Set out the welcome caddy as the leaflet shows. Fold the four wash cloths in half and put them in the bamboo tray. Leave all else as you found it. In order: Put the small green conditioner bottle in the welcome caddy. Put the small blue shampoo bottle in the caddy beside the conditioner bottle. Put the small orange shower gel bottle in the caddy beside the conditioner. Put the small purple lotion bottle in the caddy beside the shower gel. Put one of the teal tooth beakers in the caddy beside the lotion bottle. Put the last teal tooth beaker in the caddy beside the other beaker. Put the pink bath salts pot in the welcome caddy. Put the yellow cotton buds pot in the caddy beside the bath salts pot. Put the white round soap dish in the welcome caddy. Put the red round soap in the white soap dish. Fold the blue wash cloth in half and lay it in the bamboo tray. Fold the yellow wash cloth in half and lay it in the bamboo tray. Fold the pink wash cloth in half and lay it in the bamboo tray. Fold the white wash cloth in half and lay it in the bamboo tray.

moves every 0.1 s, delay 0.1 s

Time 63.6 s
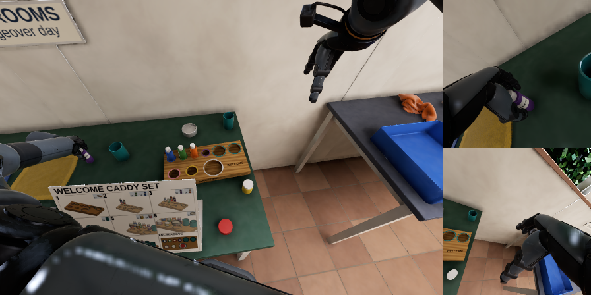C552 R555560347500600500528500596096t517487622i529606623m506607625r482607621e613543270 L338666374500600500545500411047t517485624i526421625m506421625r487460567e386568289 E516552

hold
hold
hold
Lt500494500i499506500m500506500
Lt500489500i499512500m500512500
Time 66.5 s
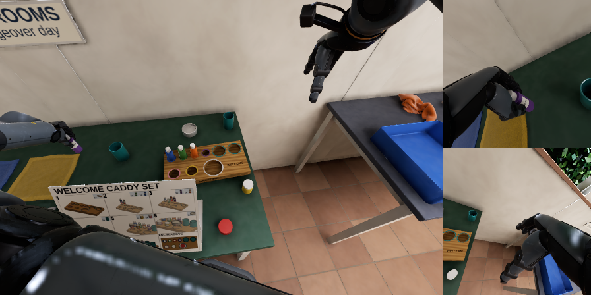C552 R555560347500600500528500596096t517487622i529606623m506607625r482607621e613543270 L337642374500600500545500411024t517475623i525434625m506434624r487458557e382549283 E516552

L525479500500502499500
L537488501500502500500
L546495503500503500500
L549498503
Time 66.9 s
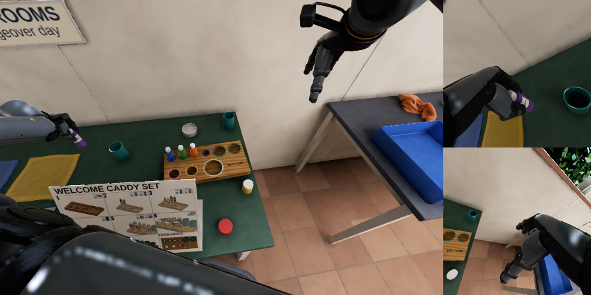C552 R555560347500600500528500596096t517487622i529606623m506607625r482607621e613543271 L350634375500600500543500410024t517475623i525434625m506434624r487458557e382539280 E516552

L548499502500502499500
L549499502500503499500
L548499501500503500500
L548498502500503500500
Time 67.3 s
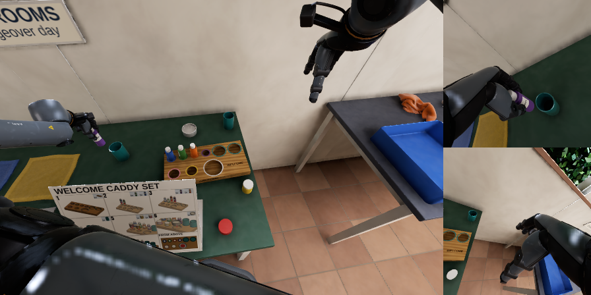C552 R555560347500600500528500596096t517487622i529606623m506607625r482607621e613543270 L371634376500600500539500408024t517475623i525434625m506434624r487458557e382535279 E516552

L549499502
L550498502500503499500
L550499502500503499500
L549498503500503500500
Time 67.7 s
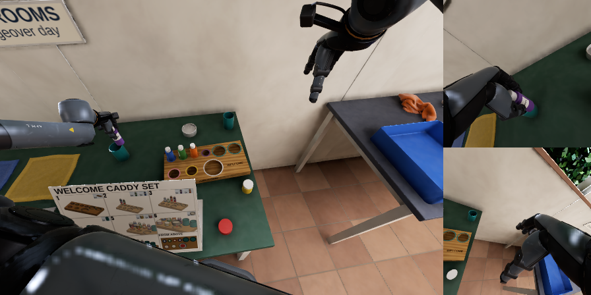C552 R555560347500600500528500596096t517487622i529606623m506607625r482607621e613543270 L391633377500600500535500406024t517475623i525434625m506434624r487458557e382536279 E516552

L549499502500503500500
L548498502500503500500e501513509
L547499502500502499500e502515511
L548499503500502500500e503518513
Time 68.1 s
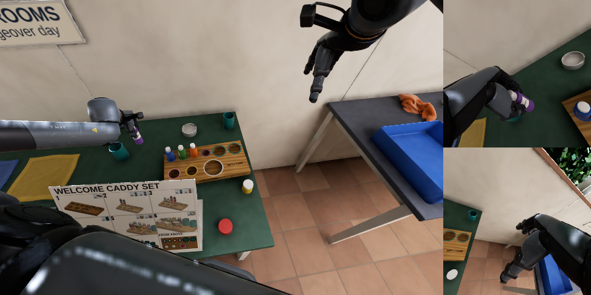C552 R555560347500600500528500596096t517487622i529606623m506607625r482607621e613543270 L412633378500600501532501405024t517475623i525434625m506434624r487458557e382541282 E516552

L549499502500503500500
L550498502500503500500
L549498502500503500500
L550499502500503500500
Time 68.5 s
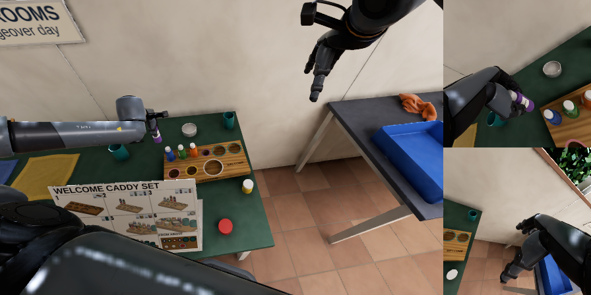C552 R555559347500600500528500596096t517487622i529606623m506607625r482607621e613543270 L436632379500600501528501404024t517475623i525434625m506434624r487458557e385552291 E516552

L549499502500503500500
L547498502
L547498502500502500500
L548499502500503500500e523520523
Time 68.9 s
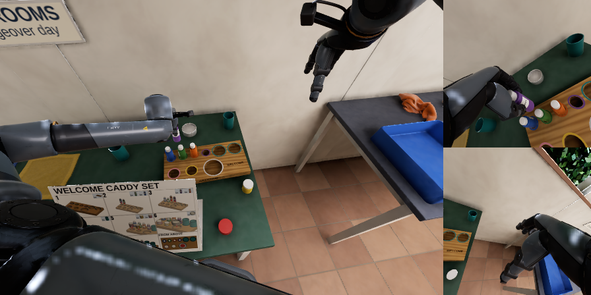C552 R555559347500600500528500596096t517487622i529606623m506607625r482607621e613543271 L454631380500600501525501403024t517475623i525434625m506434624r487458557e390561297 E516552

L548499502500503500500e526518523
L546500503500503499500e527518521
L542504502500503499500t500489498r500499500e526518518
L531511501e522516513
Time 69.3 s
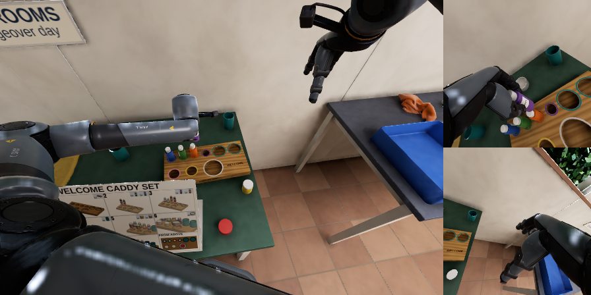C552 R555560347500600500528500596096t517487622i529606623m506607625r482607621e613543270 L474632381500600500521500402024t517475623i525435625m506434624r487458557e401570307 E516552

L519519500
L508526500
L502530499
L499529499
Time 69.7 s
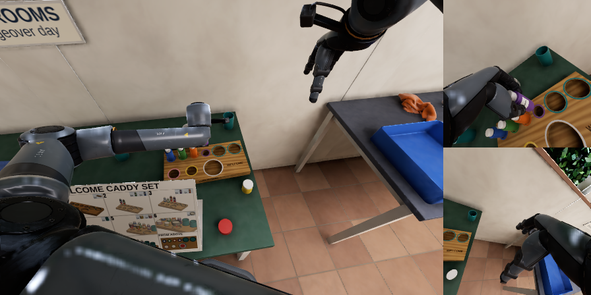C552 R555560347500600500528500596096t517487622i529606623m506607625r482607621e613543270 L482643381500600500520500402024t516475623i525435625m506434624r486457557e409579310 E516552

L499527499
L499523500
L500519500e505506500
L500516500
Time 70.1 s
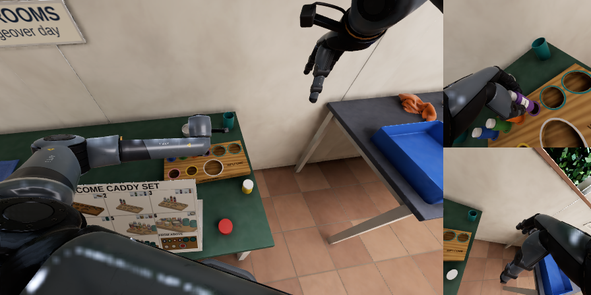C552 R555560347500600500528500596096t517487622i529606623m506607625r482607621e613543270 L481653381500600500520500402024t516475623i525435625m506434624r486457557e411583309 E516552

L501513500
L500508500t502488497m500505499
hold
hold
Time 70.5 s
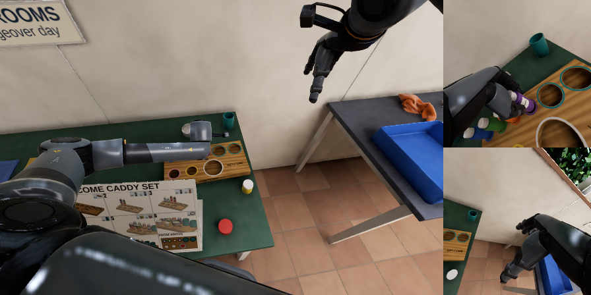C552 R555560347500600500528500596096t517487622i529606623m506607625r482607621e613543270 L482657381500600500520500402024t516475623i525435625m506433625r486457557e412584309 E516552

L500499499
hold
L499501499
L499503499500500501500
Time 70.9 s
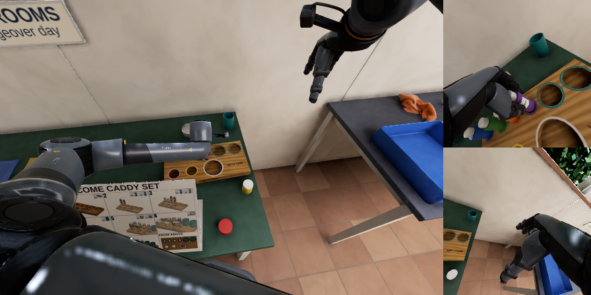C552 R555560347500600500528500596096t517487622i529606623m506607625r482607621e613543270 L482657381500600500520500402024t516475623i525435625m506434625r486457557e412585309 E516552

L499503499
L499502500
L499503500
L500504500
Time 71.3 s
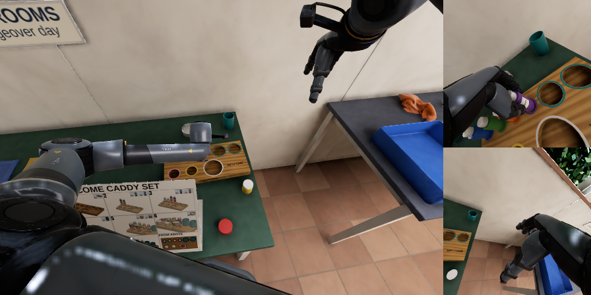C552 R555560347500600500528500596096t517487622i529606623m506607625r482607621e613543270 L481658381500600500520500402024t516475623i525435625m506434625r486457557e412585309 E516552

L501506499
L500507499
L500507500
L500506500
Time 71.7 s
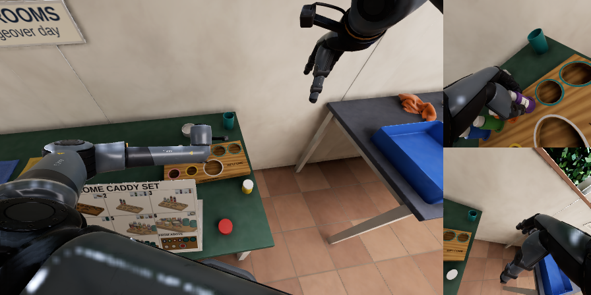C552 R555560347500600500528500596096t517487622i529606623m506607625r482607621e613543270 L481661381499600500520500402024t516475623i525435625m506434625r486457557e413586308 E516552

L500504500
L500502500
L500501500
hold
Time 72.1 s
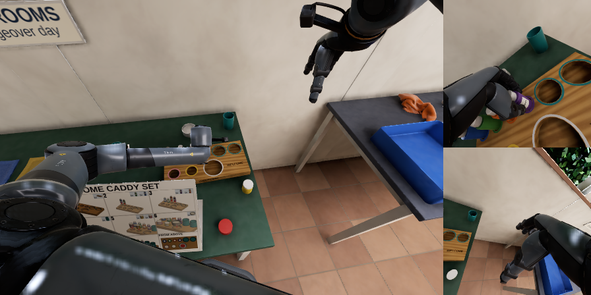C552 R555560347500600500528500596096t517487622i529606623m506607625r482607621e613543270 L481663381500600500520500402024t516475623i525435625m506434625r486457557e413587308 E516552

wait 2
Lt501494499i500503499m500503499
Lt500499500i500501500m500501500
Lt500501500i500499500m500499500
Lt500501500i500498500m500498500
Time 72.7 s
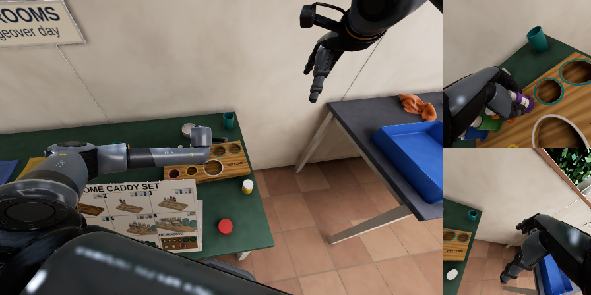C552 R555560347500600500528500596096t517487622i529606623m506607625r482607621e613543270 L481663381500600500520500402026t516476624i525434625m506433625r486457557e413587308 E516552

Lt500502500i500498500m500497500
Lt500502500i500497500m500497500
Lt500508500i501491500m500492500r500501504
Lt501508500i501489500m500491500r500501505
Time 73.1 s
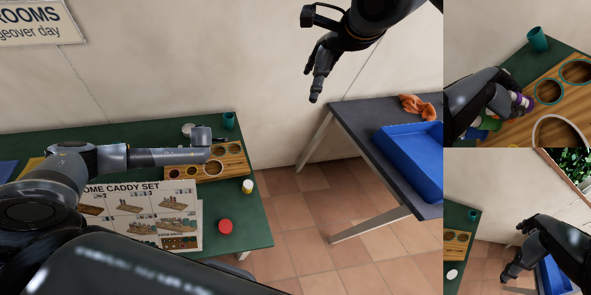C552 R555560347500600500528500596096t517487622i529606623m506607625r482607621e613543270 L481663381500600500520500402031t516478624i525432625m506430625r486457557e413587308 E516552

Li501492500r500501505
Lr500501505
Lr500501504
Lr500501504
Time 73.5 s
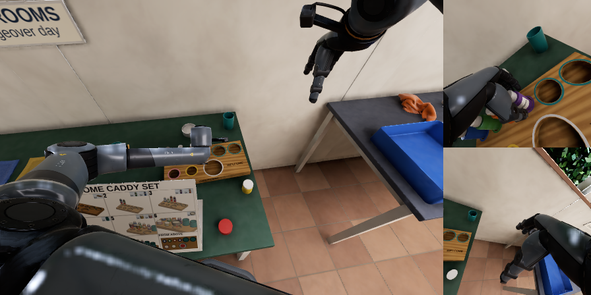C552 R555560347500600500528500596096t517487622i529606623m506607625r482607621e613543270 L481663381500600500520500402048t517485624i526421625m506421625r487459564e413587308 E516552

Lr500501502
hold
hold
L500494500
L500488500
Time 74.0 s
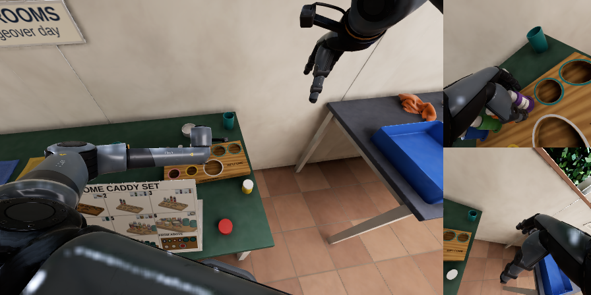C552 R555560347500600500528500596096t517487622i529606623m506607625r482607621e613543270 L481663381500600500520500402048t517486624i526421625m506421625r487460566e413587308 E516552

L500483500
L500480500e494489503
L500476500e494487504
L499473500e493487503
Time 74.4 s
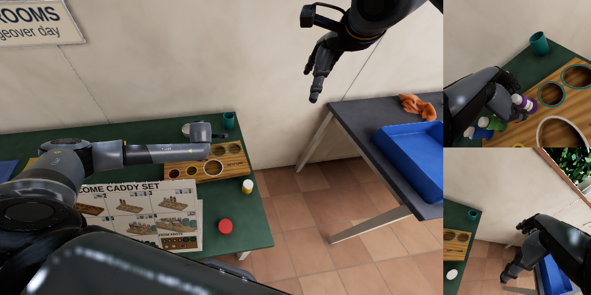C552 R555560347500600500528500596096t517487622i529606623m506607625r482607621e613543270 L481656381500600501520501402048t517486624i526421625m506421625r487460566e411584309 E516552

L496471500
L491471500t500501500i500498500m500498500
L479480500
L468491500t500502500i500498500m500498500
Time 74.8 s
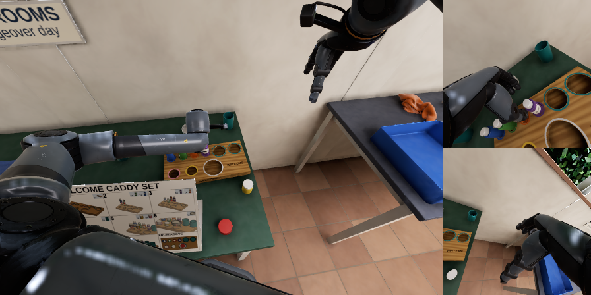C552 R555560347500600500528500596096t517487622i529606623m506607625r482607621e613543270 L478643381500600501520501402049t517486624i527420625m506420625r487460566e405577308 E516552

L460497500500499500500t500503500i500498500m500498500
L457499500e476480484
L456500500499499500500t500503500i500497500m500497500
L456500501
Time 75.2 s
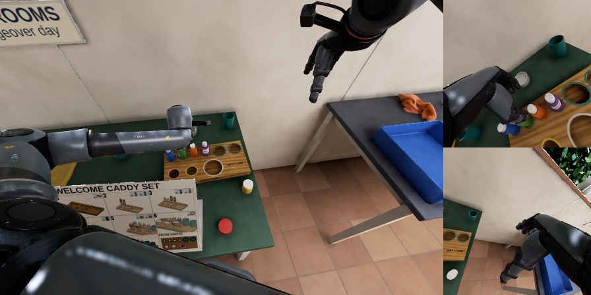C552 R555560347500600500528500596096t517487622i529606623m506607625r482607621e613543270 L461642381500600501521501402054t517489624i527418625m506418625r487460566e395569301 E516552

L456501500t500503500i500496500m500496500
L457501500500499500500i500498500m500498500
L457500501t500504500i500497500m500496500
L457500501m500498500
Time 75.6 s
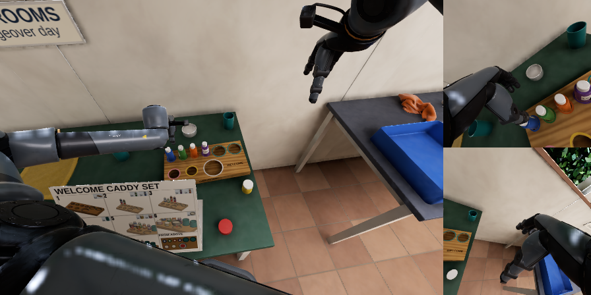C552 R555560347500600500528500596096t517487622i529606623m506607625r482607621e613543270 L445642381500600500522500402060t517491624i527415625m506415625r487460566e389563296 E516552

L456500500500499500500t500504500i500496500m500496500
L457500500
L456500500t500503500i500497500m500496500
L455501500500499500500t500503500i500497500
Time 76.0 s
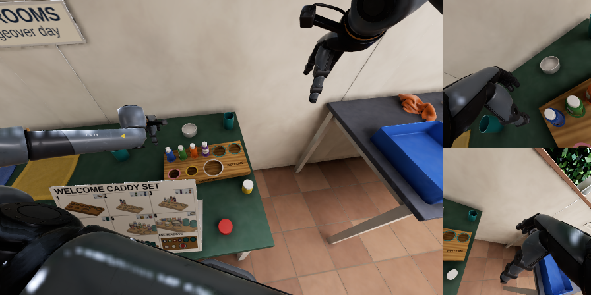C552 R555560347500600500528500596096t517487622i529606623m506607625r482607621e613543270 L426642382500600500523500403068t517495624i527411625m506411625r487460566e385556289 E516552

L455500500t500504500i500497500m500497500e496483491
L456500500i500497500e497484493
L457500501500499500500t500503500i500497500m500497500e498486494
L457501500t500503500i500497500m500497500e498491494
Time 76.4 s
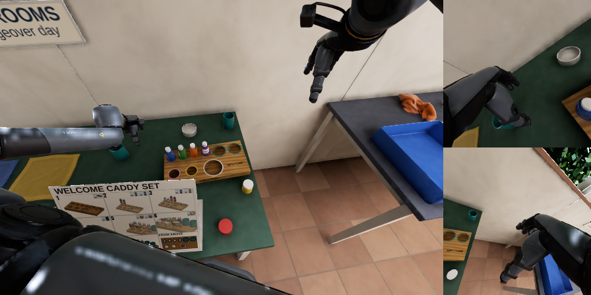C552 R555560347500600500528500596096t517487622i529606623m506607625r482607621e613543270 L407642382500600500523500403075t517499624i528407625m506407625r487460566e383548285 E516552

L459501500t500503500i500497500m500497500e498494494
L462502500500499500500e499496497
L467505499
L473507499
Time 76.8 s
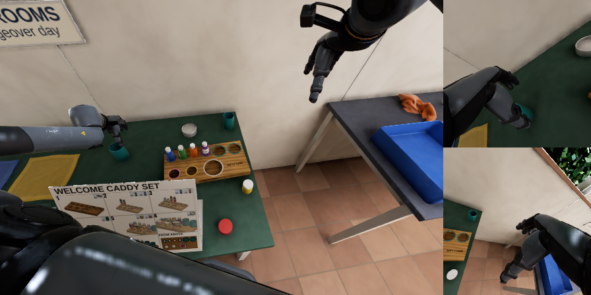C552 R555560347500600500528500596096t517487622i529606623m506607625r482607621e613543270 L389643382500600500525499403082t516503624i528404625m506404625r487460566e382545284 E516552

L478510497
L482510498
L485509498
L488507498
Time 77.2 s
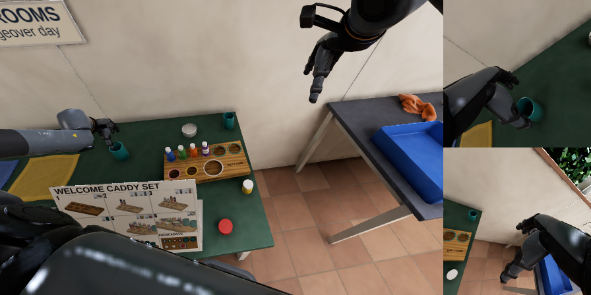C552 R555560347500600500528500596096t517487622i529606623m506607625r482607621e613543270 L379647381500600500525500403083t516503624i528404625m506404625r487460566e382547283 E516552

L493504498
hold
hold
hold
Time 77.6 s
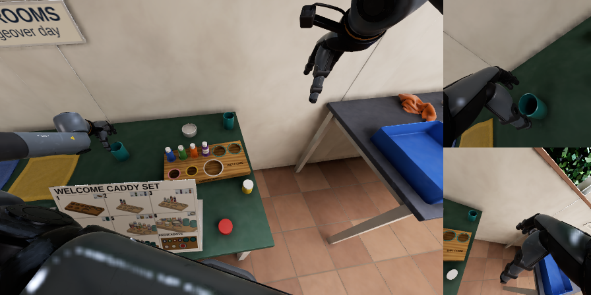C552 R555560347500600500528500596096t517487622i529606623m506607625r482607621e613543270 L376649380500600500525500403083t516503624i528404625m506404625r487460566e382549283 E516552

hold
L501506500
L500513500
L500519500
L500522500t500499500i500501500
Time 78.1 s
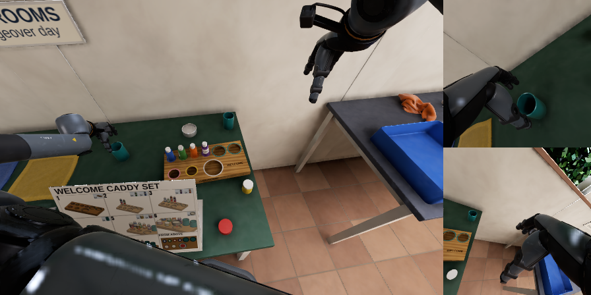C552 R555560347500600500528500596096t517487622i529606623m506607625r482607621e613543271 L376652380500600499525499403083t516503624i528404625m506404625r487460566e382551284 E516552

L501524500501500500500t501496501m500501500
L501523500t500499500m500500499
L500520499
L500515500
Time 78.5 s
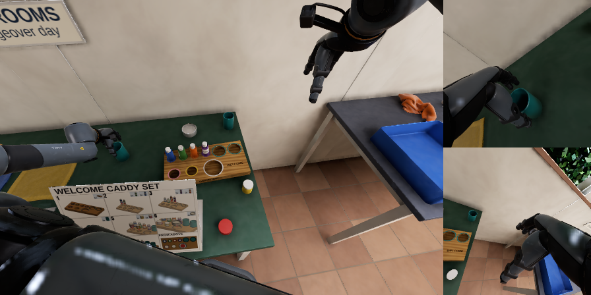C552 R555560347500600500528500596096t517487622i529606623m506607625r482607621e613543270 L376662380500600500525500403080t517501624i528405625m506405625r487460566e383560284 E516552

L500509500t500501500
hold
hold
hold
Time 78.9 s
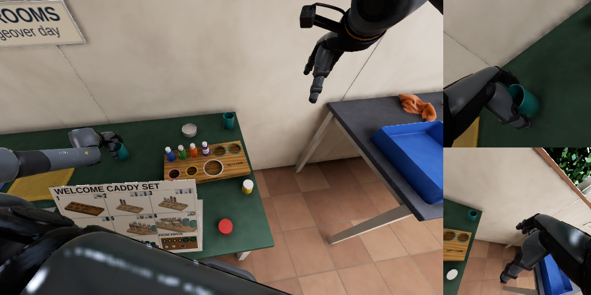C552 R555560347500600500528500596096t517487622i529606623m506607625r482607621e613543270 L376666380500600500525500403082t516502624i528405625m506404624r487460566e383564285 E516552

Lt500495500i500504500m500506501
Lt500490500i499510500m500512501
Lt500489500i499510500m500512500
Lt500490500i499510500m500512500
Lt500490500i499510500m500505500
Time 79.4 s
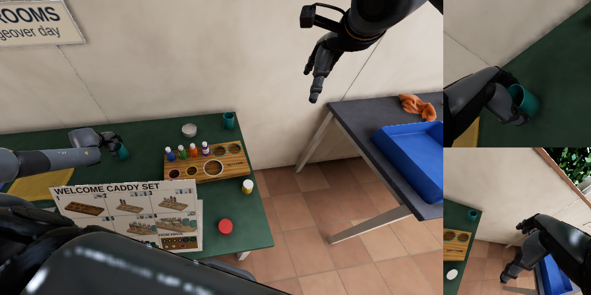C552 R555560347500600500528500596096t517487622i529606623m506607625r482607621e613543270 L376666380500600500525500403061t517492624i527414625m506416625r487460566e383564285 E516552

Li500504500m500505500
Lt500501500i500499500m500502500
Lt501496500i500501500m500504499r500500499
Lt501491499i500504499m500506498r500500497
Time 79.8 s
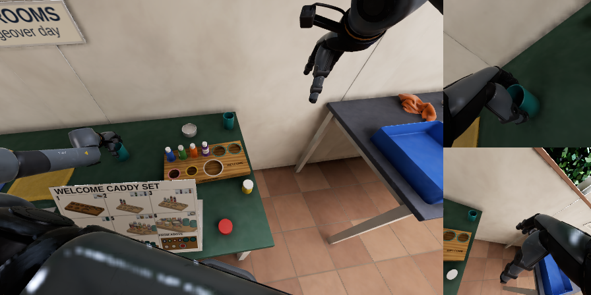C552 R555560347500600500528500596096t517487622i529606623m506607625r482607621e613543270 L376666380500600500525500403056t516490624i527418625m506419625r487460566e383564285 E516552

Lt501489499i500505499
Lt501488499i500506499m500507499r500500497
Lt500487499m500508499r500500497
Lr500500497
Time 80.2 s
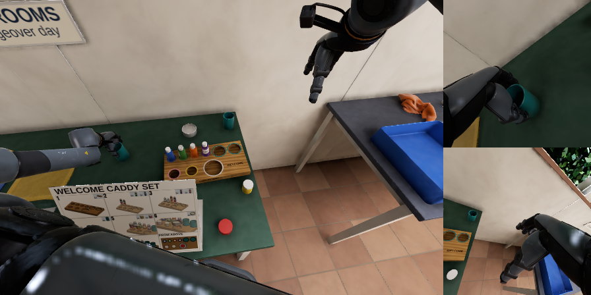C552 R555560347500600500528500596096t517487622i529606623m506607625r482607621e613543270 L376666380500600500525500403053t517489624i527419625m506420624r487460563e383564285 E516552

Lr500500497
hold
L500497500r500499497
L500492500
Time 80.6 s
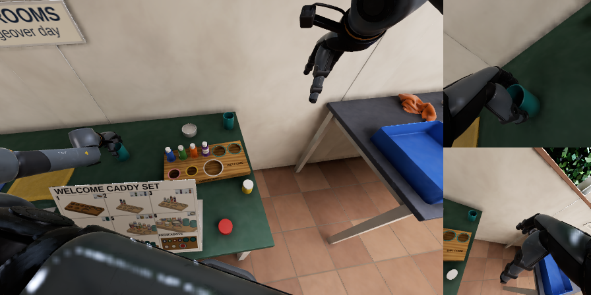C552 R555560347500600500528500596096t517487622i529606623m506607625r482607621e613543270 L376666380500600500525500403053t516489624i527419624m506420625r487460559e383564285 E516552

L500486500
L501482500r500499499
L500478500
L500476499
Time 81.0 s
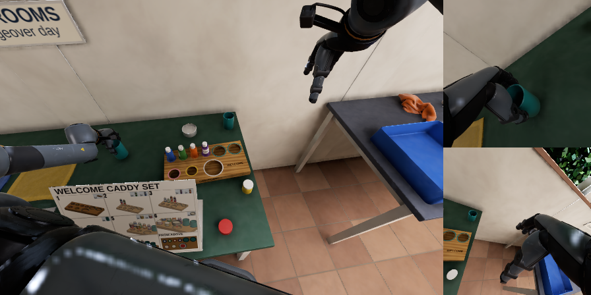C552 R555560347500600500528500596096t517487622i529606623m506607625r482607621e613543270 L376659381500600500525500403053t516489624i527419624m506420625r487458557e382557284 E516552

L500473499
L500471500
L500468501
L501465500499500500500
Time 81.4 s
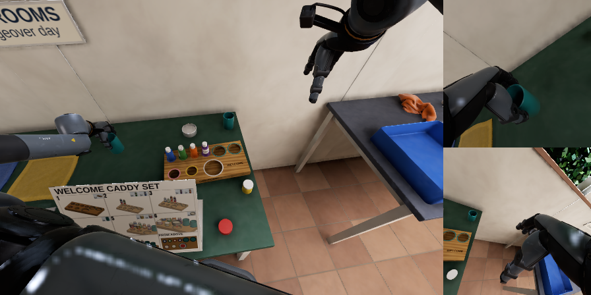C552 R555560347500600500528500596096t517487622i529606623m506607625r482607621e613543270 L376648380500600501525500403053t516489624i527419624m506420625r487458557e382550283 E516552

L506466500
L515472500
L526481500
L538490501
